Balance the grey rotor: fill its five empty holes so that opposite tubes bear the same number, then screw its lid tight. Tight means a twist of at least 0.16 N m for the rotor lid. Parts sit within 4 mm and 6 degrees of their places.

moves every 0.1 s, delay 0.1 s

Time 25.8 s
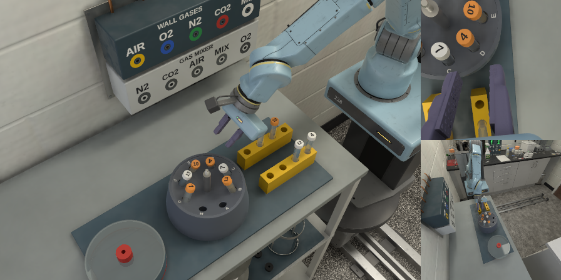C552 R505695410448584482437477574030e594606444

R542508532493505495500
R541509530493504495500
R534508525494503495500
R525506520496503496500
R522507516497503497500
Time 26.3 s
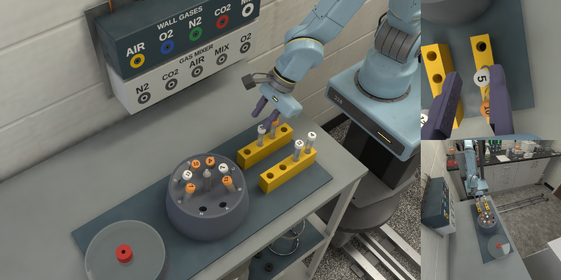C552 R527699426454585475441492581030e600596464

R521506514497502497500
R518506514497502497500
R512504509
R505502504
R501500500499500500500
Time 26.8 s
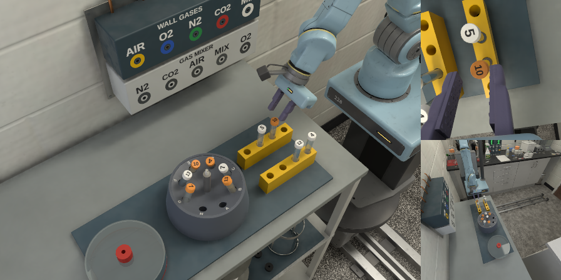C552 R537702433457586472444499583030e601594474

hold
hold
hold
R498505498
R497510497500500499500
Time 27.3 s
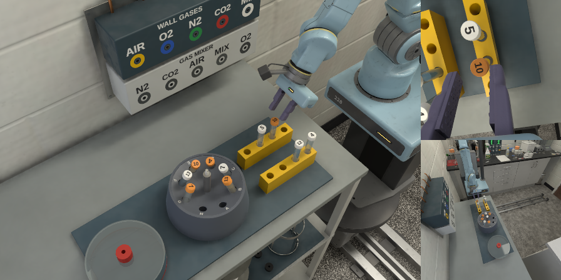C552 R538702433457586471444500583030e600594476

R496515497
R498517497
R500515497
R501510497
R502505498
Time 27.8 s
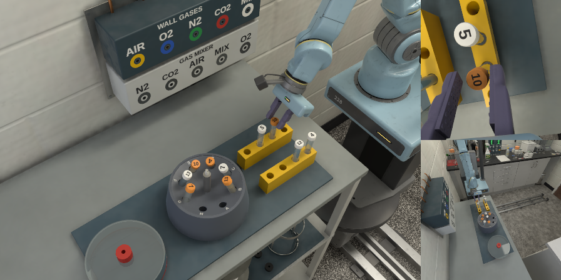C552 R536710432458586472444500583030e592597474

hold
hold
R499499500500500500470
hold
R500500500
